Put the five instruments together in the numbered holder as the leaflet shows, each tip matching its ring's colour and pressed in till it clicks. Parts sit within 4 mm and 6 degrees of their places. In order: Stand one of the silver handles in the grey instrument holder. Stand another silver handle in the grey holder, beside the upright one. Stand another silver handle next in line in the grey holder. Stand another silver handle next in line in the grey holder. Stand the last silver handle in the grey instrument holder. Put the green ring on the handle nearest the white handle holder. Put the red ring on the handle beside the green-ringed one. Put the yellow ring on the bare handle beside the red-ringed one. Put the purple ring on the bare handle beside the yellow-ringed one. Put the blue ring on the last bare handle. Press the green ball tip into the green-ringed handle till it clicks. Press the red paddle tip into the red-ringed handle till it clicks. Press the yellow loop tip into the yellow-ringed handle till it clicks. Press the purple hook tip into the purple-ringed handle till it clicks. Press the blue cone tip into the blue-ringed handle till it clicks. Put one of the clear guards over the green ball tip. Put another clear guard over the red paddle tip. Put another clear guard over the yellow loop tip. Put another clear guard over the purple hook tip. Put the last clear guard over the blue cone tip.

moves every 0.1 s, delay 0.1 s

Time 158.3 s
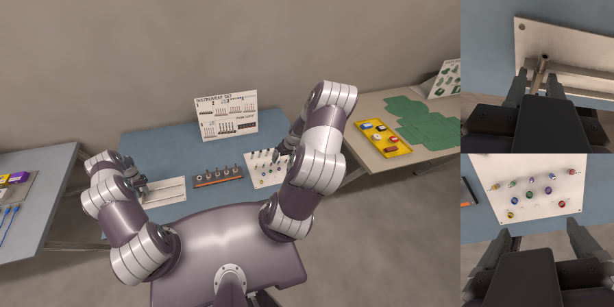C558 R569678354500600500597500523094e556560322 L374719320509592462597500522034e395613309

hold
hold
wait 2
L500493500502500499500
L502486501504501499500
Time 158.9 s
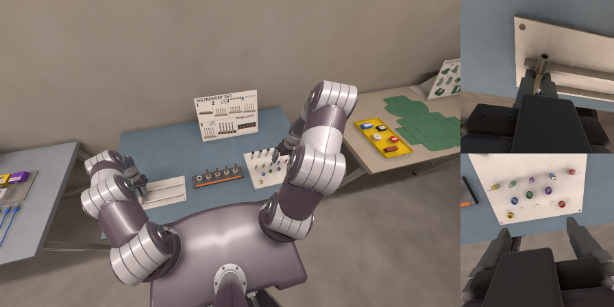C558 R569678354500600500597500523094e556561322 L374720320508592461597501522015e396612309

L508479502509502499500
L514476505514503498500
L520476507516504499500
L525478509517505501500
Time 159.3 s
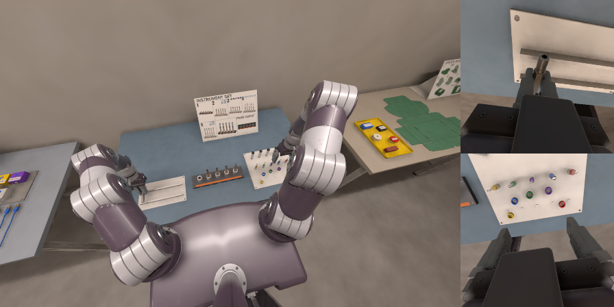C558 R569678354500600500597500523094e557561322 L377712322509596474598496519015e396599306

L528478510517506503500
L529479510516506505500
L530481509515506508500
L529485509514505511500
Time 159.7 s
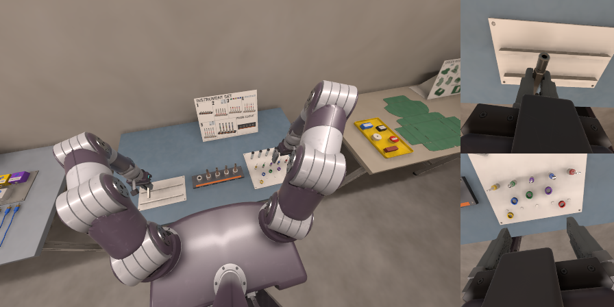C558 R569678354500600500597500523094e556561322 L388703326502600499600498510015e404582303

Re500500501 L527490509512503509500e530490492
L525494509511502506500
L523496507511502505500
L521498507510502504500
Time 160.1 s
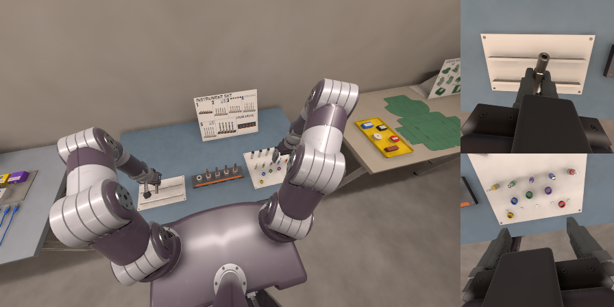C558 R568677354500600500597500523094e556559322 L399697330490598518599510505015e416575300

L520499507509502502500
L518498505509501502500
L516498504509501502500
L520498506512502502500
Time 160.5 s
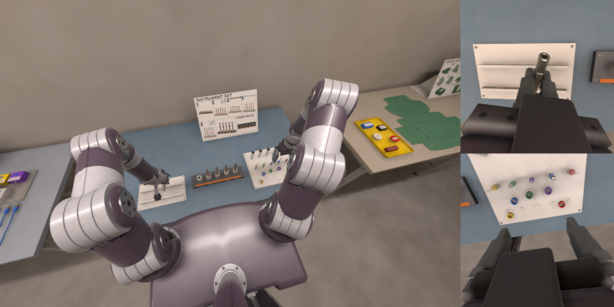C558 R569677354500600500597500523094e556560322 L408697333485593532599514505015e423575300

L527497509516503501500
L529496509517505498500
L529496509517507495500
L529496509517508493500
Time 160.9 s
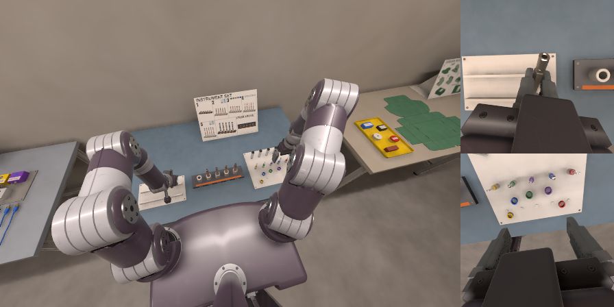C558 R568677354500600500597500523094e556559322 L419696337486584552599515503015e429578300

L529496508517509492500
L529495507516509493500
L529495507516510493500
L529496507516510493500
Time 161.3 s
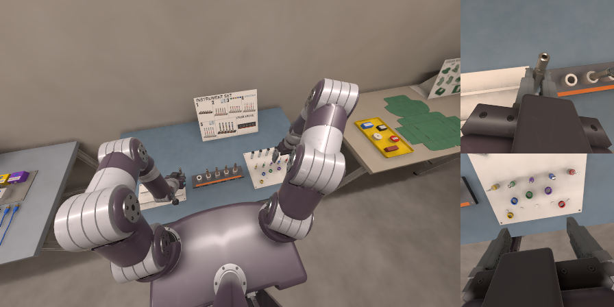C558 R569677354500600500597500523094e556560322 L432694341501570572600505493015e431585300

L530496506515511494500
L531497507515511495500
L530499507515510496500
L523503504512507497500
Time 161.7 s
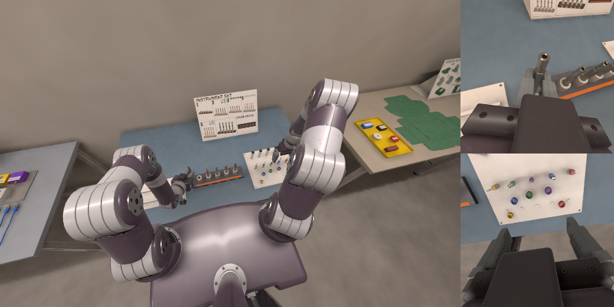C558 R569677354500600500597500523094e556559322 L447693345521549585597499476015e434598302

L514505502508504498500
L506504500
L501502499501501500500
hold
